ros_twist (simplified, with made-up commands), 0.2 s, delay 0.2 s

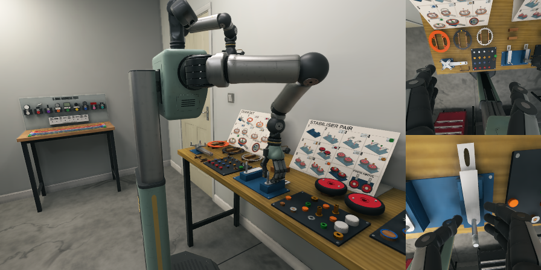R 397 -232 63, -10 -7 -99, 15 -99 5, 38, tips 0 -29 145, 23 27 147, 0 27 147, -23 27 147. L 431 224 529, 0 0 -100, 0 -100 0, 126, tips 0 76 145, 23 -74 147, 0 -74 147, -23 -74 147. Base. Camera -208 -980 495, 34 91 -24, 93 -36 -3

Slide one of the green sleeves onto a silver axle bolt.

right_twist: {linear: {x: -0.007, y: -0.082, z: 0.104}, angular: {x: 0.00, y: -0.05, z: -0.35}}
right_gripper: {position: 0.032}
right_thumb: {thumb_x: 0.000, thumb_y: 0.010, thumb_z: -0.005}
right_index: {index_x: 0.000, index_y: -0.013, index_z: 0.001}
right_middle: {middle_x: 0.000, middle_y: -0.005, middle_z: 0.000}
right_ring: {ring_x: 0.000, ring_y: -0.005, ring_z: 0.000}
left_twist: {linear: {x: -0.001, y: 0.003, z: 0.000}, angular: {x: 0.00, y: 0.00, z: 0.00}}
left_gripper: {position: 0.126}
left_thumb: {thumb_x: 0.000, thumb_y: 0.000, thumb_z: 0.000}
left_index: {index_x: 0.000, index_y: 0.000, index_z: 0.000}
left_middle: {middle_x: 0.000, middle_y: 0.000, middle_z: 0.000}
left_ring: {ring_x: 0.000, ring_y: 0.000, ring_z: 0.000}
cmd_vel: {linear: {x: 0.000, y: 0.000}, angular: {z: 0.00}}
